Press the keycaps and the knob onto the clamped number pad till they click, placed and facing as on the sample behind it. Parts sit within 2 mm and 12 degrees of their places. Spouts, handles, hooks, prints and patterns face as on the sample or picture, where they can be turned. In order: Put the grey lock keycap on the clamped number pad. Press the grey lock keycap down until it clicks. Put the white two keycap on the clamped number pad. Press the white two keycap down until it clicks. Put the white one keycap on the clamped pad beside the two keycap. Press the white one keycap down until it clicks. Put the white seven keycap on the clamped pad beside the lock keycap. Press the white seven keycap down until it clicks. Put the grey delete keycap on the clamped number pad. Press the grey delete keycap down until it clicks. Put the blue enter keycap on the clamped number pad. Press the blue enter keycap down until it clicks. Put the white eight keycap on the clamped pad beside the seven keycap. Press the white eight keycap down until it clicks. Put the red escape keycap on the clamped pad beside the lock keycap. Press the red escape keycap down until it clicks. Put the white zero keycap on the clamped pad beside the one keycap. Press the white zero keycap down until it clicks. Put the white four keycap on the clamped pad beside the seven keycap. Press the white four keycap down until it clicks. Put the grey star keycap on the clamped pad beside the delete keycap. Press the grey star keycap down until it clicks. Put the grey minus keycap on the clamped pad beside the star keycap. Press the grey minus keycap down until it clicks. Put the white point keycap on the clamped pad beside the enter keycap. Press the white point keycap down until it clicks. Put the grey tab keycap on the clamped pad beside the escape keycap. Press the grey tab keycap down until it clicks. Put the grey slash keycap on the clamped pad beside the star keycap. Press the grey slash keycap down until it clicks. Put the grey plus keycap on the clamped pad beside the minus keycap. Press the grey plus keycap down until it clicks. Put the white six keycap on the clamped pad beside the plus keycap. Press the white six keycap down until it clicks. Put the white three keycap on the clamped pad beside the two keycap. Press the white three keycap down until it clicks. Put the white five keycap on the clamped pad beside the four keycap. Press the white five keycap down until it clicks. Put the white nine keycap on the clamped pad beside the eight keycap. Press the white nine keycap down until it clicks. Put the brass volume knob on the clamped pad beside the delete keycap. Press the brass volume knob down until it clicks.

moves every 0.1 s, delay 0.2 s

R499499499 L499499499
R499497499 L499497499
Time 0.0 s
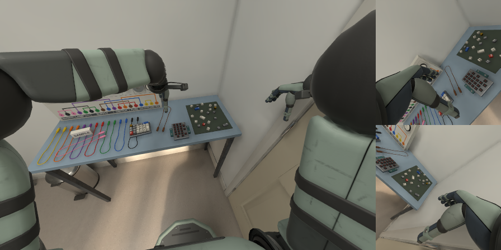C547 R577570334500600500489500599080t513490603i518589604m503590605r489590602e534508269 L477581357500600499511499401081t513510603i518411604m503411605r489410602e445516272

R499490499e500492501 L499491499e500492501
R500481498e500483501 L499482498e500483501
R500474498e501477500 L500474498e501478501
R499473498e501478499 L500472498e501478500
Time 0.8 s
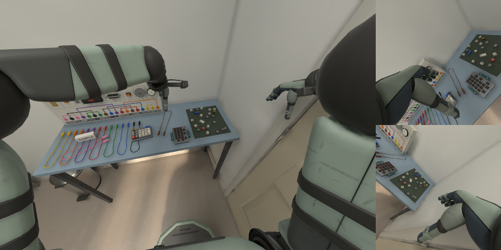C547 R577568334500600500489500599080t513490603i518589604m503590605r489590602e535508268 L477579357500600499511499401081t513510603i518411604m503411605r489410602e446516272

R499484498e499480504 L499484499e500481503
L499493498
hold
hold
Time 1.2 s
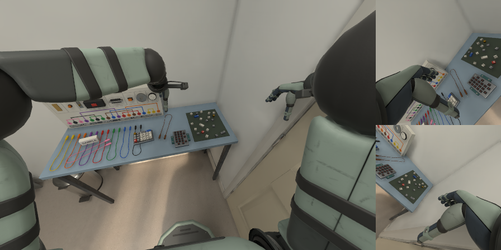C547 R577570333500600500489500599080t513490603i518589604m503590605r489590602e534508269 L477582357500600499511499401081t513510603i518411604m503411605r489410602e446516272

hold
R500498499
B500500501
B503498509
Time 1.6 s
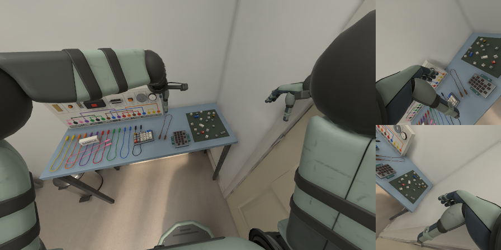C547 R577570334500600500489500599080t513490603i518589604m503590605r489590602e534508269 L476581357500600499511499401081t513510603i518411604m503411605r489410602e446516272

B509494523
B516489539
B521486552
B525484562
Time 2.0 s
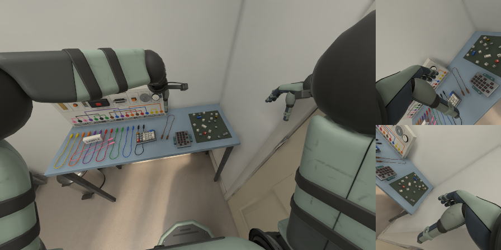C547 R577569334500600500489500599080t513490603i518589604m503590605r489590602e535509271 L477581357500600500511500401081t513510603i518411604m503411605r489410602e446516274

B528482570
B530481576
B530481576
B528482572
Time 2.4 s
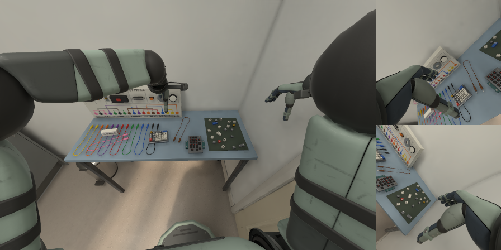C547 R577570334500600499489500599080t513490603i518589604m503590605r489590602e534508269 L476582357500600499511499401081t513510603i518411604m503411605r489410602e445516272

B525484565
B522486556
B517489543
B511492529
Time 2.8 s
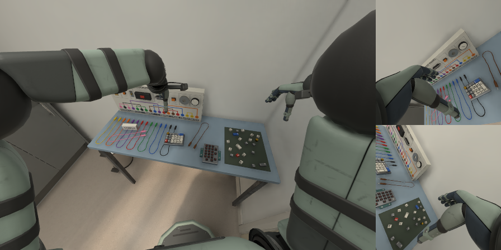C547 R577570333500600499489501599080t513490603i518589604m503590605r489590602e534508266 L476581356500600499511499401081t513510603i518411604m503411605r489410602e446516271

B505497513
hold
hold
hold
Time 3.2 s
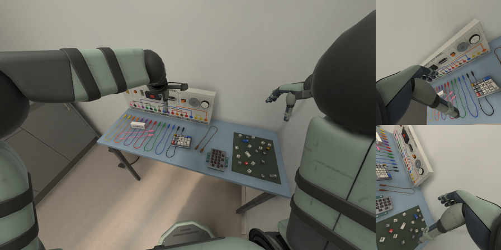C547 R577570333500600500489500599080t513490603i518589604m503590605r489590602e534508268 L476581356500600499511499401081t513510603i518411604m503411605r489410602e445516271

hold
hold
hold
R499499498
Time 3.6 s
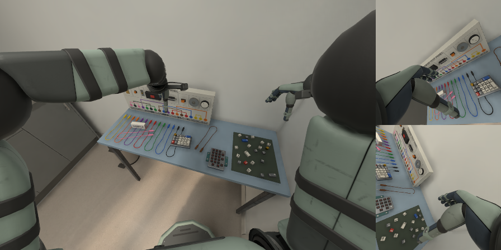C547 R577570334500600500489500599080t513490603i518589604m503590605r489590602e534508269 L476581357500600499511499401081t513510603i518411604m503411605r489410602e446516272

hold
hold
hold
hold
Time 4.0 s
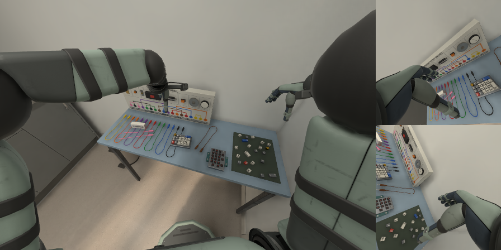C547 R577570333500600500489500599080t513490603i518589604m503590605r489590602e534508269 L477581357500600499511499401081t513510603i518411604m503411605r489410602e446516272

Ri498500500m500490501r500495501
Ri497500500m500463490r500472498
Ri496500500m501450470r501448478
Ri497500500m502462462r502453460
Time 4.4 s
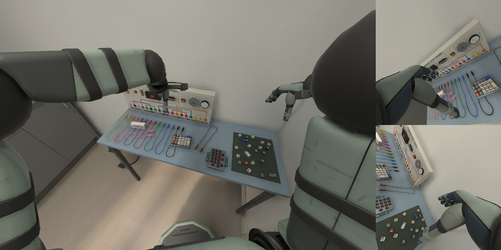C547 R577570334500600500489500599074t513490603i516589604m503565602r490572603e534508268 L476581357500600499511499401081t513510603i518411604m503411605r489410602e446516272

Rm502482470r501474458
Ri499500500m501496486r501493476
Rm500498494
Rm500500496r500500495
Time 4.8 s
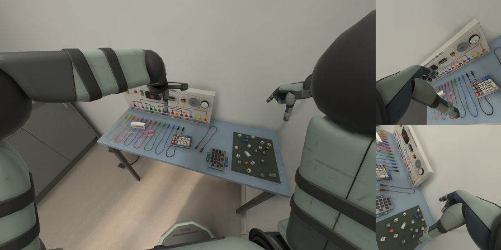C547 R577570334500600500489500599061t513489603i513589604m505537567r491534560e534508269 L477581357500600499511499401081t513510603i518411604m503411605r489410602e446516272

Rt500503501i500497501m500500497
R500501499500501500500t500506501i500494501
R502505499500503500500t500509501i500491501
R504512500500506500500t500511500i500490500
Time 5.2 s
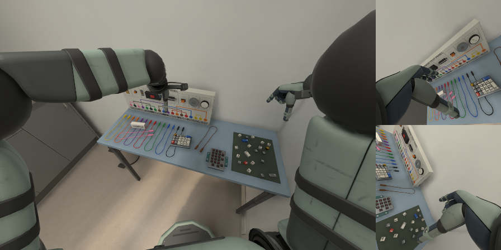C547 R577570334500600500490500599054t513494604i513584605m505537563r491534555e534508269 L477581357500600499511499401081t513510603i518411604m503411605r489410602e446516272

R508521501500510500500t500511500i500490500
R513531503500515500500t500511500i500490500
R517541504500519500500t500511500i500489500
R520549505500523500500t500511500i500489500
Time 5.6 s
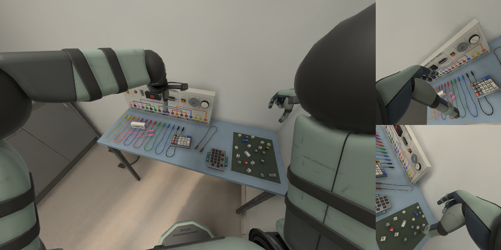C547 R581578335500600500503501600037t513505604i513573605m505537563r491534555e533511273 L477581357500600499511499401081t513510603i518411604m503411605r489410602e446516272

R523554505500526500500t500511500i500489500
R524557505500528499500t500509500i500495500e494531538
R524557505500527499500t500501500i500496500e495536539
R523557506501527500500t500502500e497540538
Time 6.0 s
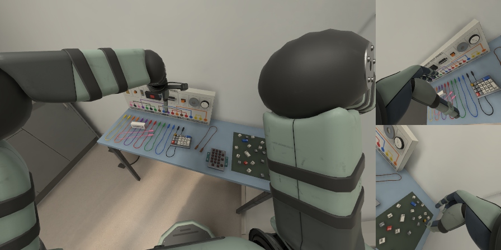C547 R590600337499600499538501593018t513518605i513561605m505537563r491534555e531520286 L477581357500600499511499401081t513510603i518411604m503411605r489410602e446516272

R524557506501528500500t500503499i500495499
R524557506500528500500t501520495i502481495m500500498r500500499
R524557506500527499500t500501500i500499500m500500499r500500501
R523556506500527499500t501511497i501490497m500500499r500500499
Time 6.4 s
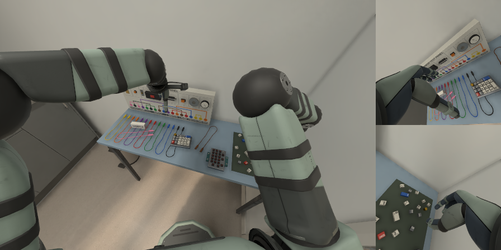C547 R600624340499600499570501571009t513524604i514554604m505537562r491534555e532536300 L477581357500600499511499401081t513510603i518411604m503411605r489410602e446516272

R521553505501526500500t499491502i498510502m500500501r500500501
R519546505501523500500
R516537503500519499500
R512528502500514499500i500503501e510528509
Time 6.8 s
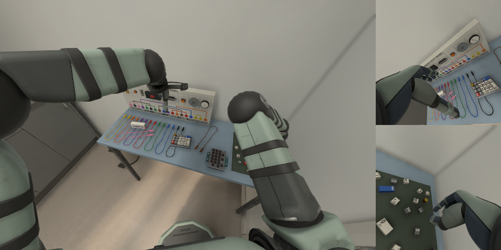C547 R610646342499600500591501542009t513524604i513555604m505537562r491534555e537553309 L477581356500600499511499401081t513510603i518411604m503411605r489410602e445516271

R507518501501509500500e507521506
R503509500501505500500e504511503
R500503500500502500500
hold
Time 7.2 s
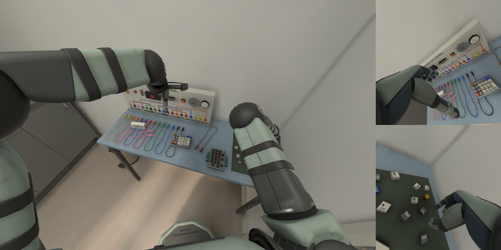C547 R613655343500600500596500528014t512520604i513558605m505537562r491534556e540562312 L476581356500600499511499401081t513510603i518411604m503411605r489410602e445516271

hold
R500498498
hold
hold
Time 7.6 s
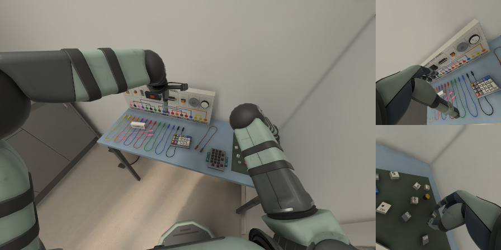C547 R614656343500600500596500528014t512520604i513558605m505537562r491534556e540562312 L477581356500600499511499401081t513510603i518411604m503411605r489410602e445516272

R501497498
R504495497500501500500
R508495495500503500500
R511497493500503500500
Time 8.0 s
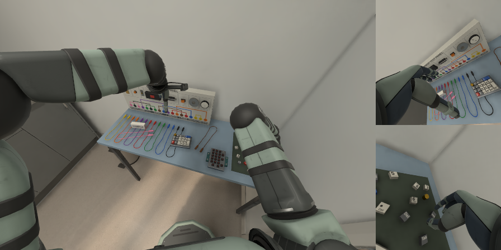C547 R614655343500600500596500527014t512520604i513558605m505537562r491534556e541561312 L477581356500600499511499401081t513510603i518411604m503411605r489410602e445516272

R512499492500503500500
R510501493500502499500
R506502495500502499500
R502501498
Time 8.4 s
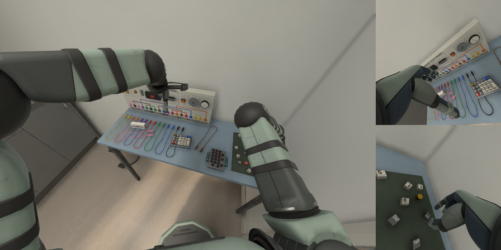C547 R619655340500600500597500523014t512520604i513558605m505537562r491534556e544561312 L476581356500600499511499401081t513510603i518411604m503411605r489410602e445516272

R500499499
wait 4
R499498498
hold
hold
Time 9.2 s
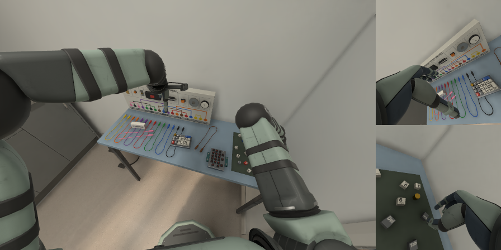C547 R620655340500600500598500522014t512520604i513558605m505537562r491534556e545562312 L476581356500600499511499401081t513510603i518411604m503411605r489410602e445516272

hold
R501504498
R503509496
R504514496
R503516497
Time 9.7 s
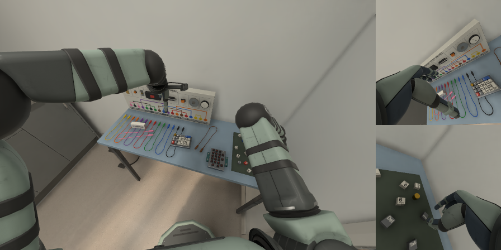C547 R621656340500600500598500522014t512520604i513558605m505537562r491534556e546563313 L477581357500600499511499401081t513510603i518411604m503411605r489410602e445516272

R501516498
R499515498501500501500
R499510499
R500506498
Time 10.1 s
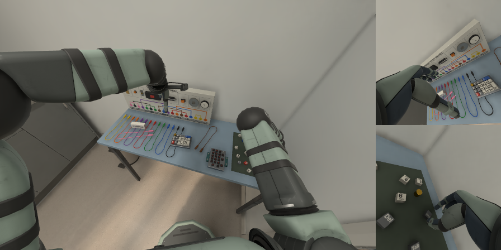C547 R622663339500600500597500522014t512520604i513558605m505537562r491534556e548568313 L476581356500600499511499401081t513510603i518411604m503411605r489410602e445516272

hold
R499499499
hold
hold
